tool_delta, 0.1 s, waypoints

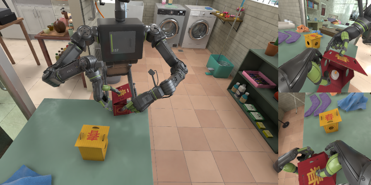R -96 512 537, 76 65 8, -31 46 -83, 54, tips 16 -1 124, 15 92 125, 6 43 74, -10 40 66, -21 39 60. L -29 540 546, -64 70 33, 56 12 82, 28, tips 16 -17 107, 16 -77 108, 6 -44 74, -10 -40 66, -21 -39 60. Base. Camera 619, 4 64 77, 100 -6 0

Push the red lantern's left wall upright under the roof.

R492505501499499499485t490514500i500499500m500500499r500500500l500500500 L500500500500501500499t500500500i500500500m500500501r501500500l500500499 B500500500
